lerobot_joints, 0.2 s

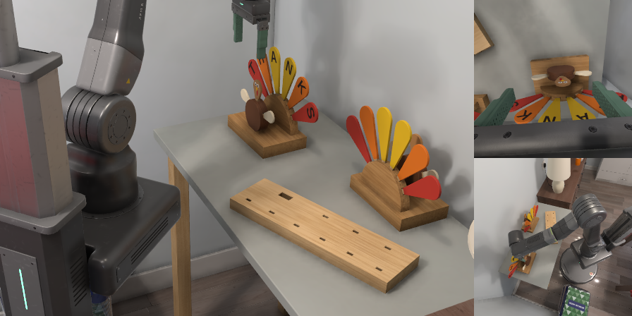R joints 7 31 79 0 71 33, 549 -122 281, -1 1 -100, 64 77 0, 110. Torso joints 481. Base. Camera -984 -744 934, 79 34 -51, 40 -92 1
{"j1.pos": 6.7, "j2.pos": 31.1, "j3.pos": 78.7, "j4.pos": 0.4, "j5.pos": 70.7, "j6.pos": 32.9, "grip.pos": 100, "t1.pos": 480.6, "forward.pos": 0.0, "left.pos": 0.0, "turn_left.pos": 0.0}

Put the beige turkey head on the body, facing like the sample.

{"done": true}
